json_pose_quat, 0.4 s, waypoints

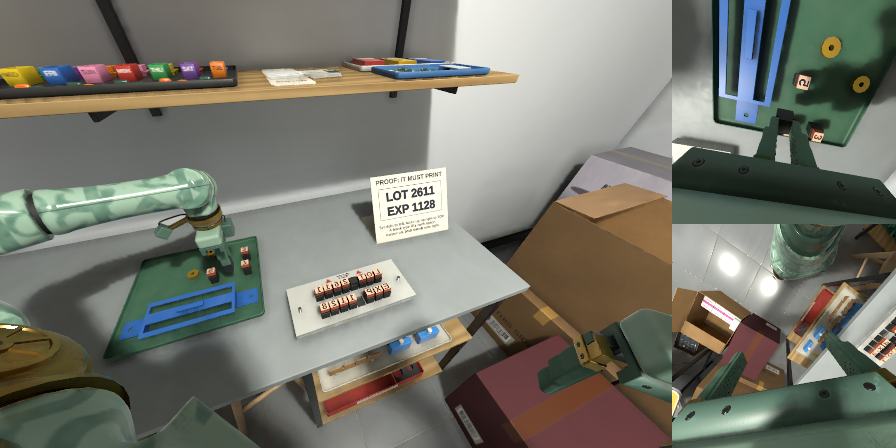R 328 -199 1057, -1 0 -100, 0 100 0, 110. L 385 467 900, 1 0 -100, 71 70 1, 17. Base. Head 26 40. Camera 158 37 1344, 69 33 -64, 43 -90 0
{"right": {"position": [0.328, -0.199, 1.057], "rotation": [0.003, 0.000, -1.000, 0.001], "gripper": 0.110}, "left": {"position": [0.385, 0.467, 0.900], "rotation": [0.002, 0.387, 0.922, 0.002], "gripper": 0.017}, "base": [0.000, 0.000, 0.000], "head": [0.449, 0.700]}

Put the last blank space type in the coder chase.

{"left": {"position": [0.404, 0.387, 0.915], "rotation": [0.001, 0.387, 0.922, 0.001], "gripper": 0.000}, "head": [0.448, 0.700]}
